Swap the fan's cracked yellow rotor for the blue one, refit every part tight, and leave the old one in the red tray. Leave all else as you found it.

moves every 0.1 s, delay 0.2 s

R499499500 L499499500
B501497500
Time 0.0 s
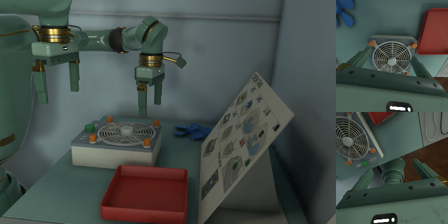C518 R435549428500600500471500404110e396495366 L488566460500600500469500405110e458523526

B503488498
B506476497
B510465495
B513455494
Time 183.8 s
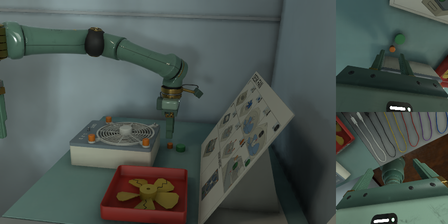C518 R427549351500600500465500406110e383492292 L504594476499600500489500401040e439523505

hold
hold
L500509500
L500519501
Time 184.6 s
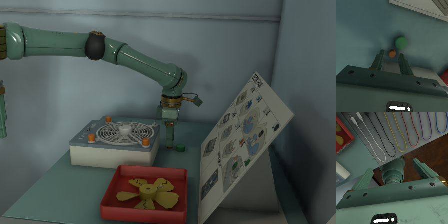C518 R427549351500600500465500406110e383492292 L504603476500600500489500401040e440526503

hold
hold
L499499500500500500460
hold
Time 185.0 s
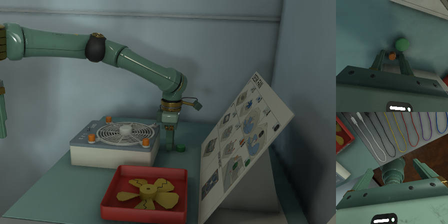C518 R427549351500600500465500406110e383492292 L504604476500600500489500401040e440527503

hold
hold
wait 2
L499487500
L497473501
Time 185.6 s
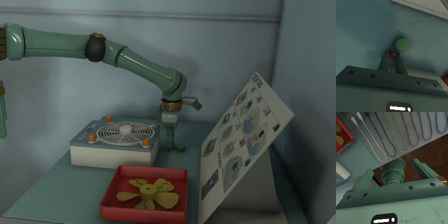C518 R427549351500600500465500406110e383492292 L504604476500600500489500401018e440527503

L492459502e492481512
L486453502
L479454504
L474461506
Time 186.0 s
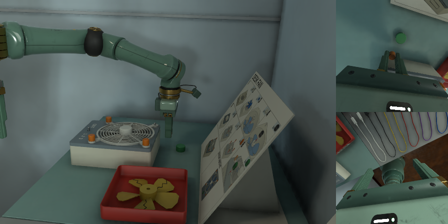C518 R427549351500600500465500406110e383492292 L501588477501600500489500401018e436521508

L476470506
L482480504
L490490502
hold
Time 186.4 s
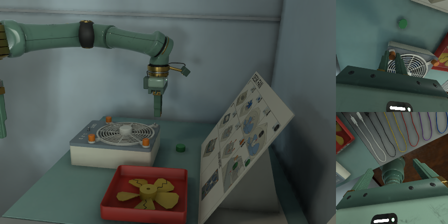C518 R427549351500600500465500406110e383492292 L492575480501600500489500401018e428517516

hold
hold
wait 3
L499509499
L499517498
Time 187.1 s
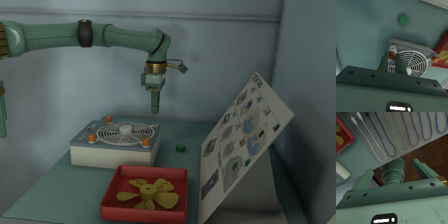C518 R427549351500600500465500406110e383492292 L491575480500600500489500401018e428517516

L500518499
L500514499
L499512499
L499510499
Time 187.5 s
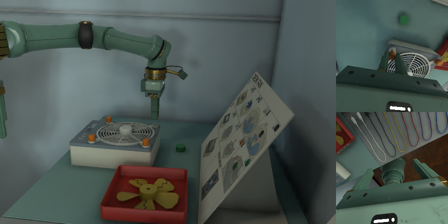C518 R427549351500600500465500406110e383492292 L491581479500600500489500401018e429519516

L499509500
L500509501
hold
L499506501500500500500
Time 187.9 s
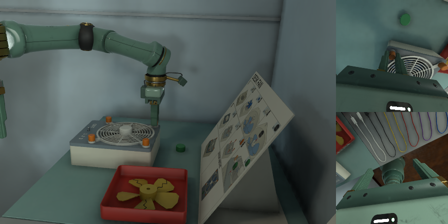C518 R426549351500600500465500406110e383492292 L491585479500600500489500401018e429520516

L499502500
L499498500
L499497500
hold
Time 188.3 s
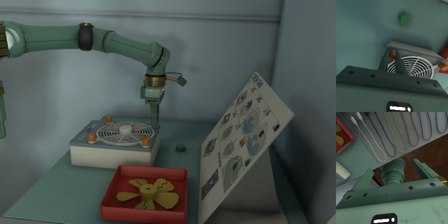C518 R427549351500600500465500406110e383492292 L491585479500600500489500401018e429520516

hold
hold
L500498500
L500499500500500500514
hold
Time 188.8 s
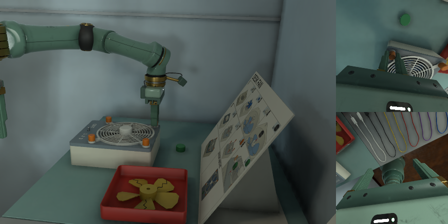C518 R427549351500600500465500406110e383492292 L491585479500600500489500401018e429520516

hold
L499500500
hold
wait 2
L499490500
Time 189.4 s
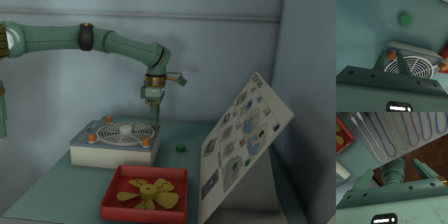C518 R427549351500600500465500406110e383492292 L491585479500600500489500401032e429520516

L502482500
L513485496
L525495492500500500518
L532511490
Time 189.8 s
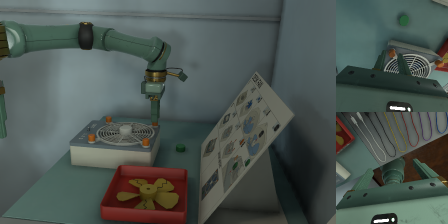C518 R427549351500600500465500406110e383492292 L493580478500600500489500401032e430519515

L533524490e527505470
L530528492
L526524493
L519518494
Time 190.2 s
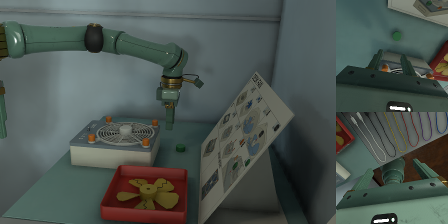C518 R427549351500600500465500406110e383492292 L507588474499600500489500401050e441521502

L513513496
L507507498
hold
hold
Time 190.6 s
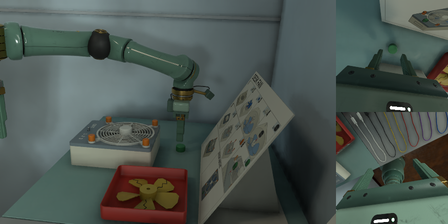C518 R427549351500600500465500406110e383492292 L513594472500600500489500401050e445524495

hold
hold
L500510501
L500519500
L500521500
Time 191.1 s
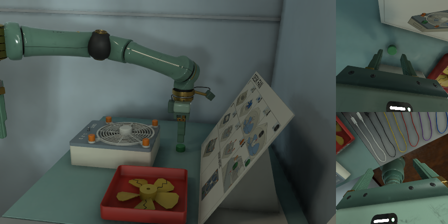C518 R427549351500600500465500406110e383492292 L513595472500600500489500401050e445525494

L500517500
L499511500
L499506500
hold
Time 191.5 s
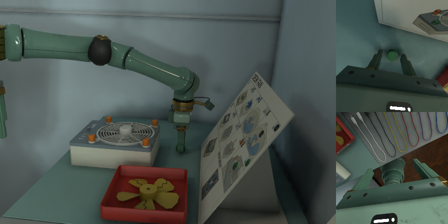C518 R427549351500600500465500406110e383492292 L513603472500600500489500401050e446529493

hold
L500500500500500500460
L500500500500500500460
L499499500500500500460
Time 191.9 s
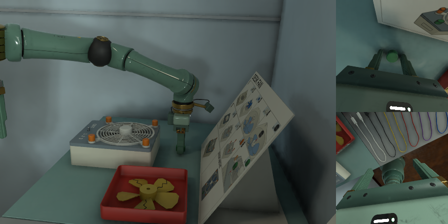C518 R427549351500600500465500406110e383492292 L513604472500600500489500401048e446529492

L499499500500500500490
L500499500500500500490
L500499500500500500490
hold
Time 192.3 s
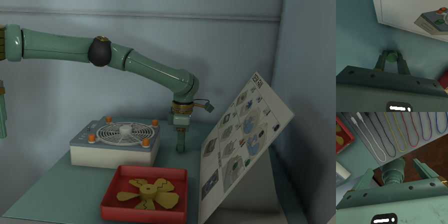C518 R427549351500600500465500406110e383492292 L513604472500600500489500401029e446529492

L499499500
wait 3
L499489500
L497476500
L490464499
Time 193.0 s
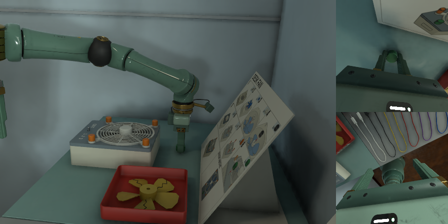C518 R427549351500600500465500406110e383492292 L513603472500600500489500401029e446528493

L481459497
L469460496
L460466495e477481531
L454474495
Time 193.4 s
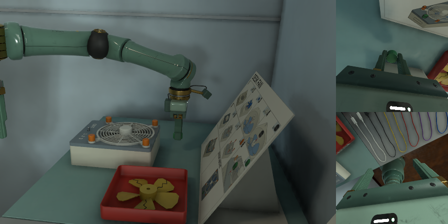C518 R427549351500600500465500406110e383492292 L508588471501600500489500401029e440521503

L450482494
L447488493
L446492493
L446494494
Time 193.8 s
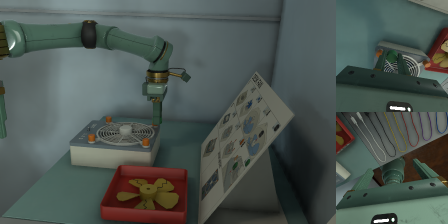C518 R427549351500600500465500406110e383492292 L488578469501600500489500401029e429517516

L446495494499499501500
L446494493
L446494493500499502500
L450495494
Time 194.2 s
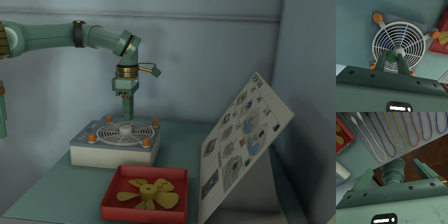C518 R427549351500600500465500406110e383492292 L465576467502600500490500401029e417519525

L456496495
L466496496
L475497497
L487499498
